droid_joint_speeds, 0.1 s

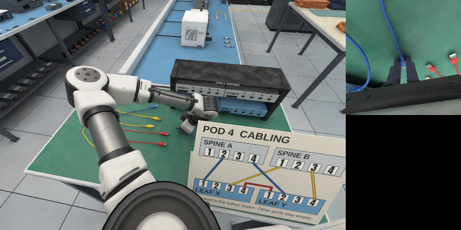R joints -29 102 108 127 -74 -89 -145, 630 -127 15, 29 30 -91, -72 69 0, 13. Torso joints 684. Base. Head -10 50. Camera 245 -13 591, 63 -11 -77, -18 -98 0

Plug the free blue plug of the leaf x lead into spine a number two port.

[-0.09, 0.35, -0.46, 0.03, -0.40, -0.01, 0.51, 1.00, -0.003, 0.000, 0.000, 0.00, 0.00, 0.00]
